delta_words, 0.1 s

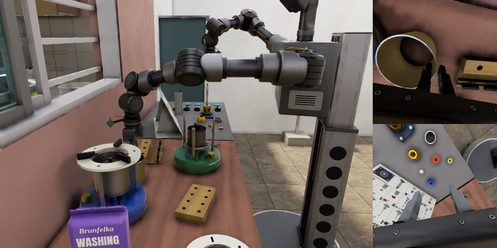R 133 230 1573, 0 100 0, 86 0 -51, 56. L -210 450 983, 0 100 0, 11 0 99, 14. Base. Camera 542, 0 31 95, 100 0 0

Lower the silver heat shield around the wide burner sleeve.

R right 0 L down 1 close 12 B500500500
